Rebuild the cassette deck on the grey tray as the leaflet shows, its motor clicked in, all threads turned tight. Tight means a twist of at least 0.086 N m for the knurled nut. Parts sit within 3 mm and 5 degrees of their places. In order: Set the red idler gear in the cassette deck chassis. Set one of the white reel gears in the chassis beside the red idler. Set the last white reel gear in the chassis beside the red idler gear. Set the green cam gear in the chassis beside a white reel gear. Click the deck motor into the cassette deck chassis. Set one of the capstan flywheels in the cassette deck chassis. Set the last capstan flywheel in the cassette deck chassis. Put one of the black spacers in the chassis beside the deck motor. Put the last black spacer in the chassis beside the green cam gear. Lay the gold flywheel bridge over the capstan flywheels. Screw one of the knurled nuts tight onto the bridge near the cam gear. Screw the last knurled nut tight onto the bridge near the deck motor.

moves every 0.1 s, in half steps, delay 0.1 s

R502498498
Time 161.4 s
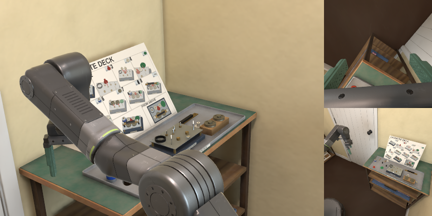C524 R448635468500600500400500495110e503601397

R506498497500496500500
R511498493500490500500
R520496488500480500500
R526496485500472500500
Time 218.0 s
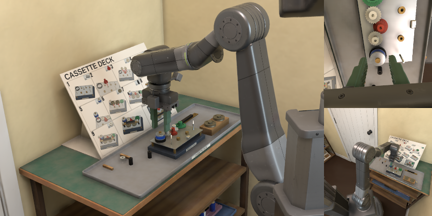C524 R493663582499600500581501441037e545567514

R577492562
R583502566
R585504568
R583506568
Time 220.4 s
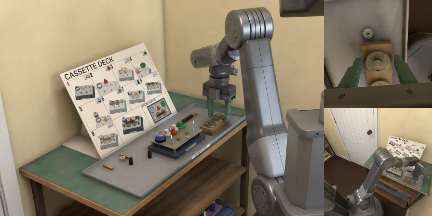C524 R542677622500600500580500440055e552575541

hold
hold
hold
hold
hold
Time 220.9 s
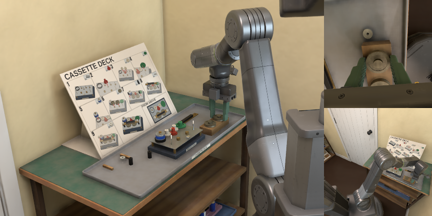C524 R543677622500600500580500440041e552575541

R500496500
R500486500
R500472498
R500458498
R498448496
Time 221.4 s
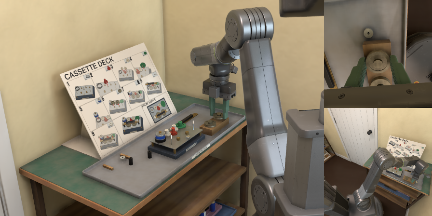C524 R542673622500600500580500440041e552574539

R493438488
R481432477
R462446454
R443468433
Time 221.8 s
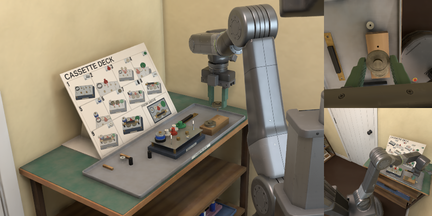C524 R539660619500600500580500440041e553570531

R434484424
R432492422
R432496422
R434500422
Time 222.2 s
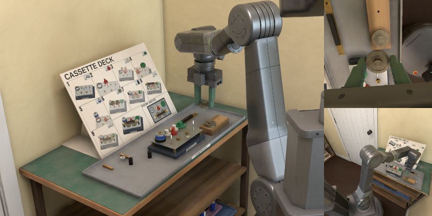C524 R525657603500600500580500440041e552566519

R442512429
R451522441
R472530466
R491532487
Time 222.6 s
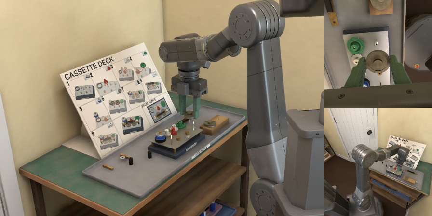C524 R513661589500600500580500440041e551565513

R500520498
hold
hold
R502506498
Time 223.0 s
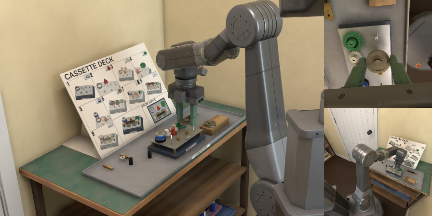C524 R512664589500600500580500440041e550566514

R502514498
R502514498
R502510500
R500512500
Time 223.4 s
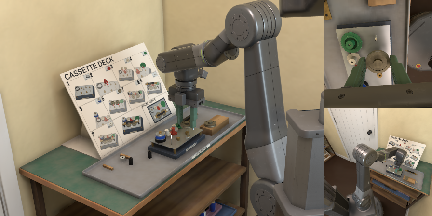C524 R512667588500600500580500440041e549566515

R500516500
R502520498
R502520498
R502512498
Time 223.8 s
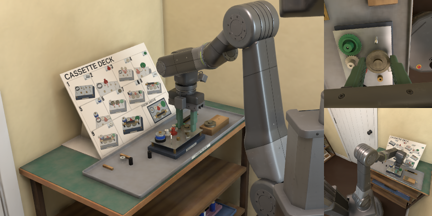C524 R512671588500600500580500440041e548567517

hold
hold
R500500498500500500510
R500500498500500500507
hold
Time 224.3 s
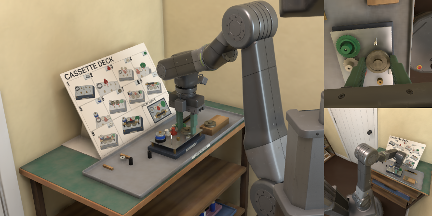C524 R512672588500600500580500440046e548567517

hold
R502494500
R502486500
R502478500
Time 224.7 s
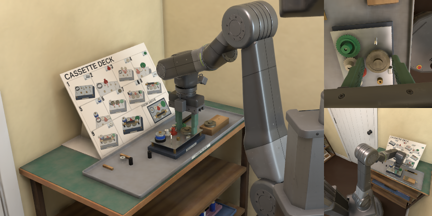C524 R512671589500600500580500440048e548567516

R502472498
R510466507500500500508
R523456523
R542464542
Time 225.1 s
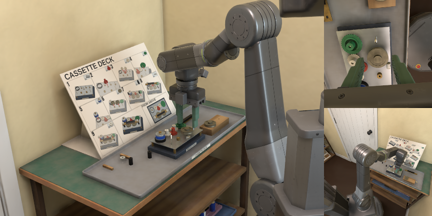C524 R515664591500600500580500440056e550566515

R559488559
R566514570
R567528568500500498500
R555530555
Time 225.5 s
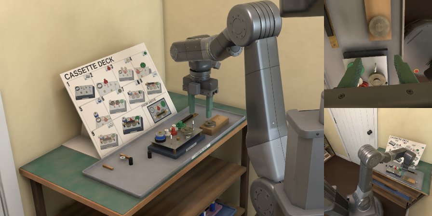C524 R528665605500600500580500440056e551568524

R538524538
R521514521
R510506507
hold
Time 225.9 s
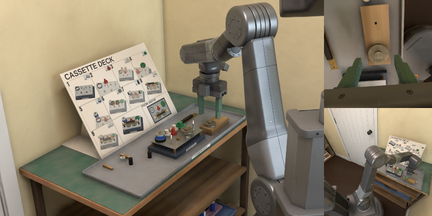C524 R533669610500600500580500440056e551570529

hold
hold
R500508498
R500520498
R502530498
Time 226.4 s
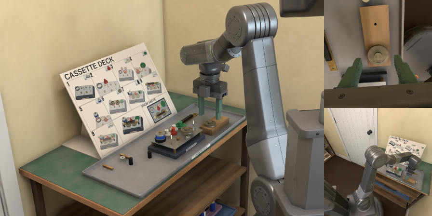C524 R533671610500600500580499440056e551570530

R502530498
R502526498
R500518498
R500508498
